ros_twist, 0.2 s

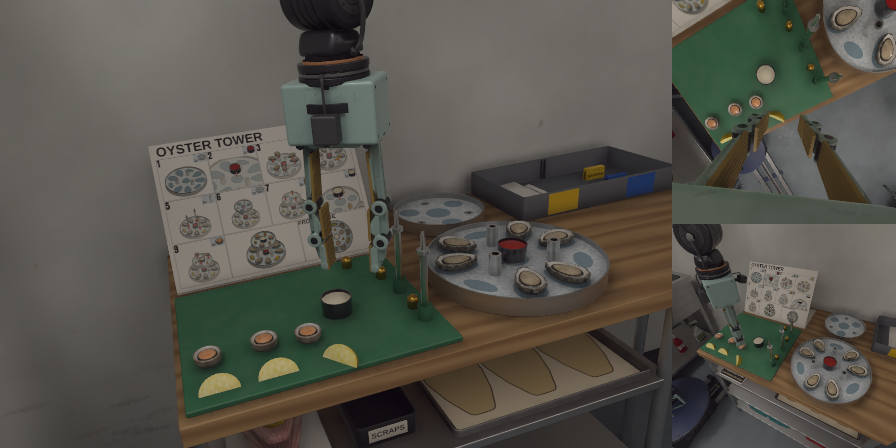R 608 274 174, 1 0 -100, 82 -57 1, 59. Base. Camera 400 -397 505, 25 89 -38, 95 -31 -9

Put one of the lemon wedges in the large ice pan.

twist: {linear: {x: -0.104, y: -0.058, z: -0.191}, angular: {x: 0.00, y: 0.01, z: -0.87}}
gripper: {position: 0.059}
cmd_vel: {linear: {x: 0.000, y: 0.000}, angular: {z: 0.00}}
